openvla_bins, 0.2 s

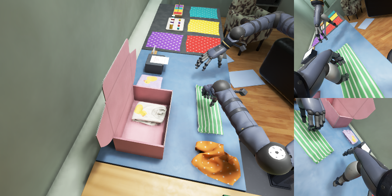R 386 -185 1100, 0 67 74, -97 17 -15, 96, tips 15 -7 125, 21 101 125, 4 136 116, -15 132 110, -33 114 94. L 339 15 971, 1 66 75, -15 74 -66, 36, tips 15 -21 124, 21 -72 125, 4 -73 125, -13 -73 122, -27 -75 110. Base. Camera 1588, -1 -68 -73

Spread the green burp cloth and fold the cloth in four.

128 128 128 128 127 127 255 128 128 128 128 128 128 128 128 128 128 128 128 128 128 128 128 135 138 126 127 127 95 128 128 128 128 128 128 128 128 128 128 128 128 128 128 128 128 128 128
